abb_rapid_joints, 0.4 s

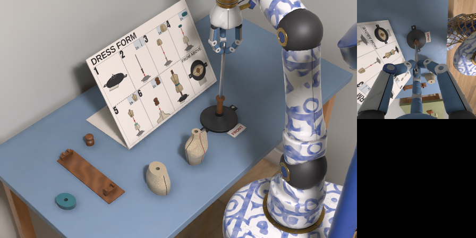R joints 46 12 1 88 0 81 -160, 362 -303 283, 0 0 -100, -42 91 0, 5, tips 0 -11 146, 9 5 146, -8 5 147. Torso joints 469. Base. Camera 7 972 1288, 26 -67 -70, -93 -36 0
MoveAbsJ [46.0,11.7,1.1,87.8,-0.1,80.7,-160.1], vmax, fine, tool0;
g_MoveTo 5.0;
Set_thumb [0.0,-10.9,146.4];
Set_index [9.4,5.0,146.4];
Set_middle [-8.2,5.4,146.7];
Set_torso [469.1];
Set_base [0.0,0.0,0.0];

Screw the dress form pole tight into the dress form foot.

MoveAbsJ [41.9,11.6,-3.9,87.9,0.9,80.7,-115.5], vmax, fine, tool0;
g_MoveTo 0.0;
Set_thumb [0.0,1.2,139.7];
Set_index [-6.0,-3.4,136.9];
Set_middle [5.9,-4.3,137.3];
Set_base [-0.2,0.0,0.0];
